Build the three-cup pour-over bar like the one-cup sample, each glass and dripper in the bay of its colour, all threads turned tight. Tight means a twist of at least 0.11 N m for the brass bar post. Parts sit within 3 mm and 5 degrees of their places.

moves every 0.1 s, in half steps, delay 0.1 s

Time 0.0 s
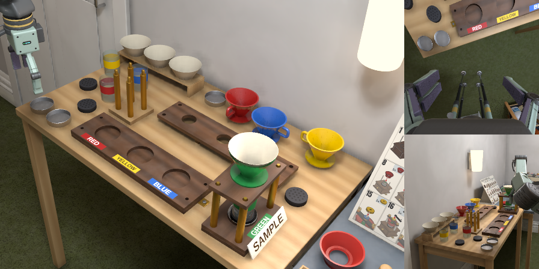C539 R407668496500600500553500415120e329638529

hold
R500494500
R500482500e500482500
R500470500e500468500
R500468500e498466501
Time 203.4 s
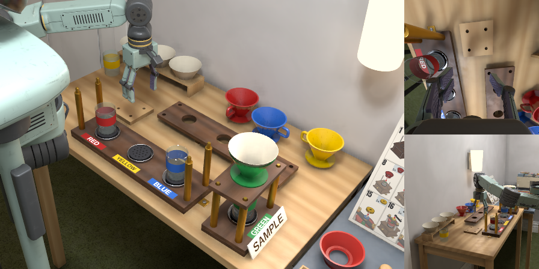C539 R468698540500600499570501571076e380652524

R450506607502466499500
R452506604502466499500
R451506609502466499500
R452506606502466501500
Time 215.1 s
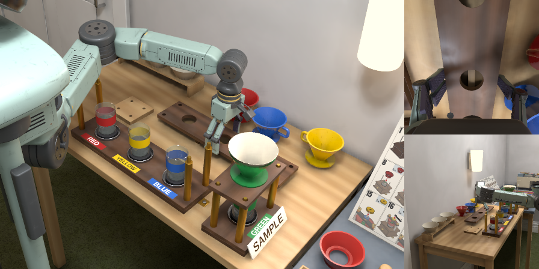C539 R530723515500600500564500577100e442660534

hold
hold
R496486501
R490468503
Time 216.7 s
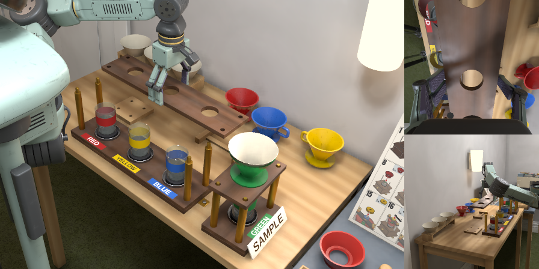C539 R489681513501600500564499577100e404642530

R423498430
R436518433
R455528448
R475526469
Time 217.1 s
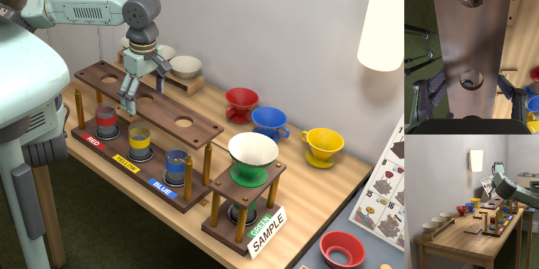C539 R474682499501600501564499577100e391642525

R490514486
hold
hold
hold
R502508499
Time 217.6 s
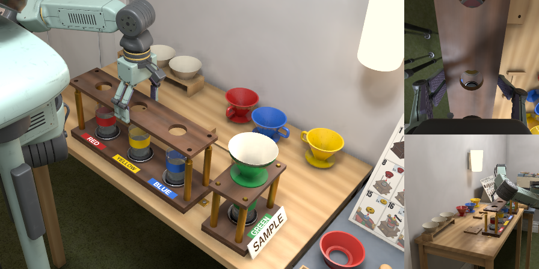C539 R472685497500600500564500577100e388644525

R501518498
R499522498
R500520500
R500520500
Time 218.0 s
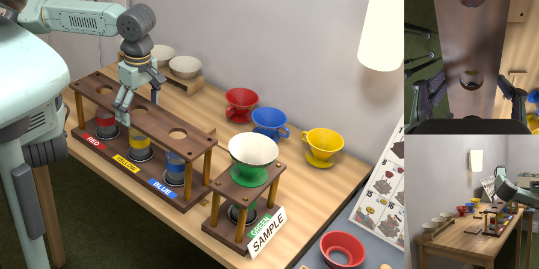C539 R472688497500600500564500577100e388645525

R500516500
R500508500
R500502500
hold
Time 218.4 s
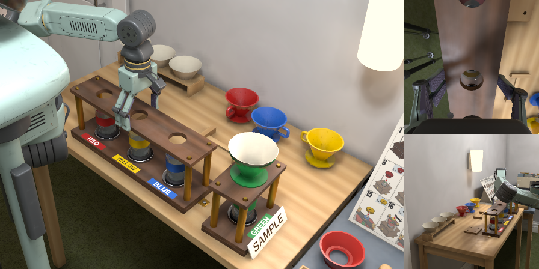C539 R472691497500600500564500577100e388647526

hold
R500498500
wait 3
R500500500500500500512
hold
hold
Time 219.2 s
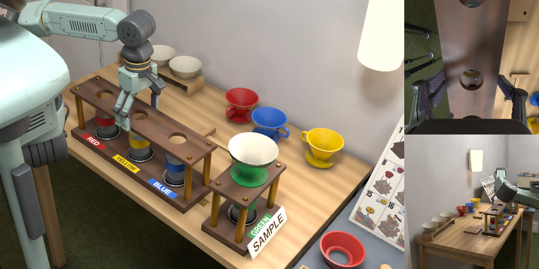C539 R472691497500600500564500577103e388647526

hold
hold
hold
R502496499
R504484501
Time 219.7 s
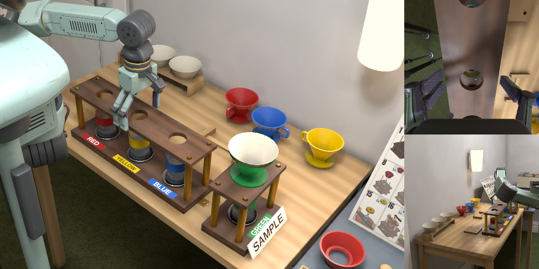C539 R472691497500600500564500577112e388647526

R515470500500494500500
R534462501498486499500
R555466504496478495500
R576478506496470493500
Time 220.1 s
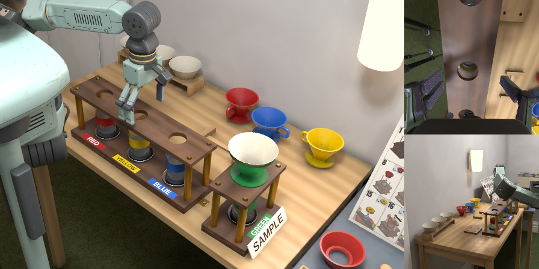C539 R475686497501600499561500579112e391643526

R591490506496464493500e567476511
R597498507497462490500e578498520
R597500507497460490500e581514523
R597500507497460490500e582518521
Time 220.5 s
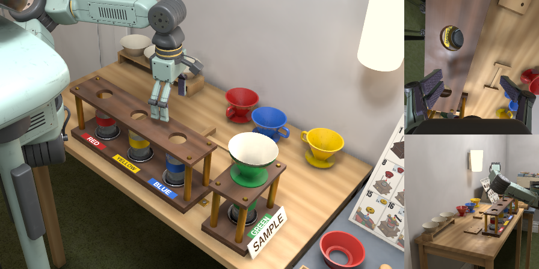C539 R493683498506600497541500591112e405638528

R597500507497460490500e580512513
R597504507499462488500e578520512
R597510507501462487500e574516507
R597516507501460487500e572508499
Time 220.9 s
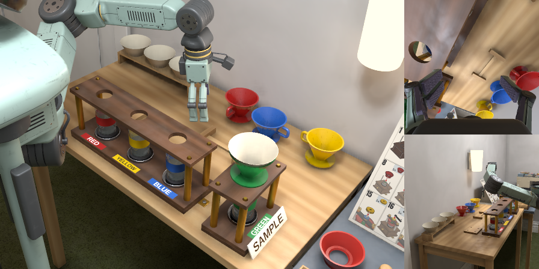C539 R515683499514599498510500599112e422641531

R597518507501460489500e571498493
R598522509501460489500e578516495
R598522509503460489500e579524495
R596524509503462489500e575516488
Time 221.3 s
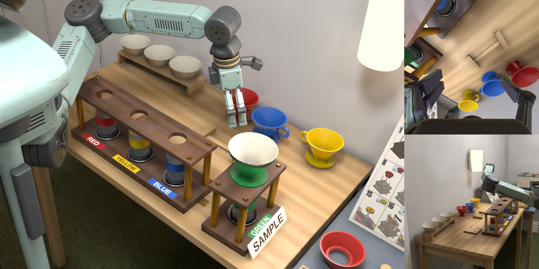C539 R535687501520598503482500598112e438643530

R597522507505462488500e575504479
R597524507505460488500e576500473
R598524509506460490500
R598524510506460490500
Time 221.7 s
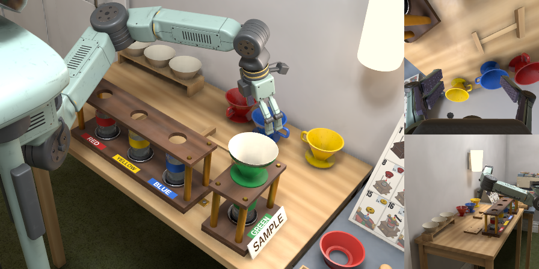C539 R555692502524596512455500589112e454645526

R596522509506462490500
R595522507508462490500
R597522507508460492500
R595524507508460492500
